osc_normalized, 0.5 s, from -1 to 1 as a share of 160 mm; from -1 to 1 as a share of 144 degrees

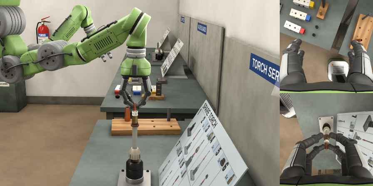R 474 -491 1057, 0 0 -100, 93 -38 0, 13, tips 18 -15 147, 18 15 147, -18 10 145, -18 -10 145. L 535 273 1096, 46 0 -89, 0 -100 0, 126, tips 18 74 147, 18 -74 147, -18 -74 147, -18 74 147. Base. Camera 177 -1447 1363, 30 92 -26, 95 -31 1

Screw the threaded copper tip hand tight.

[0.027, -0.024, -0.002, 0.002, 0.001, -0.127, 0.79, 0.000, 0.000, 0.000, 0.000, 0.000, 0.000, 0.000, 0.000, 0.000, 0.000, 0.000, 0.000, 0.000, 0.000, 0.000, 0.000, 0.000, 0.000, -1.00, 0.000, 0.000, 0.000, 0.000, 0.000, 0.000, 0.000, 0.000, 0.000, 0.000, 0.000, 0.000, 0.000, 0.000, 0.000]
